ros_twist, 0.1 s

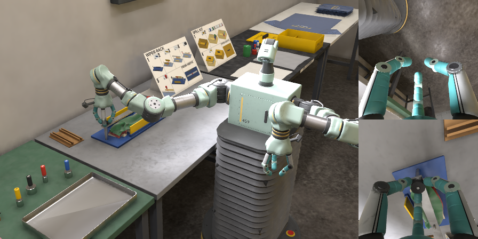R 435 -614 928, 0 0 -100, -75 -66 0, 28, tips 0 -23 146, 19 10 146, -20 11 145. L 405 221 971, 0 0 -100, 0 100 0, 31, tips 0 23 147, 20 -12 147, -21 -12 146. Base. Camera 1580 599 1822, -73 -50 -48, -57 82 0

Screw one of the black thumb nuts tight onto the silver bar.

right_twist: {linear: {x: 0.000, y: 0.000, z: 0.000}, angular: {x: 0.00, y: 0.00, z: 0.00}}
right_gripper: {position: 0.037}
right_thumb: {thumb_x: 0.000, thumb_y: -0.016, thumb_z: -0.001}
right_index: {index_x: 0.036, index_y: 0.025, index_z: 0.000}
right_middle: {middle_x: 0.000, middle_y: 0.000, middle_z: 0.000}
left_twist: {linear: {x: 0.000, y: 0.000, z: 0.000}, angular: {x: 0.00, y: 0.00, z: 0.00}}
left_gripper: {position: 0.032}
left_thumb: {thumb_x: 0.000, thumb_y: 0.000, thumb_z: 0.000}
left_index: {index_x: 0.000, index_y: 0.000, index_z: 0.000}
left_middle: {middle_x: 0.000, middle_y: 0.000, middle_z: 0.000}
cmd_vel: {linear: {x: 0.000, y: 0.000}, angular: {z: 0.00}}
